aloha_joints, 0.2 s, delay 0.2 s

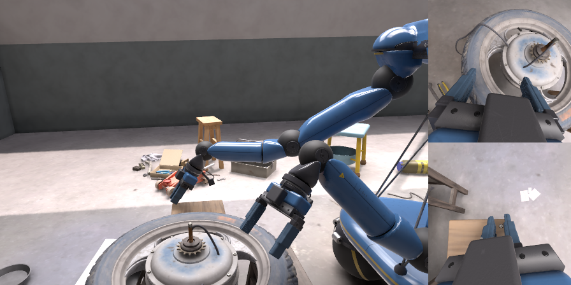R joints 16 49 41 16 -58 -28, 798 -365 267, 57 8 -82, 14 -99 0, 20. L joints -23 17 118 -32 -101 32, 581 124 404, 63 29 -72, 42 -91 0, 94. Torso joints 37. Camera 721 665 785, -8 -96 -28, -100 9 -3
[-0.409, 0.299, 2.063, -0.552, -1.755, 0.563, 1.00, 0.275, 0.851, 0.714, 0.272, -1.011, -0.495, 0.22, 0.037]

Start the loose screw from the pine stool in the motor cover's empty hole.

[-0.409, 0.299, 2.063, -0.551, -1.755, 0.564, 1.00, 0.276, 0.853, 0.708, 0.276, -1.008, -0.497, 0.00, 0.037]
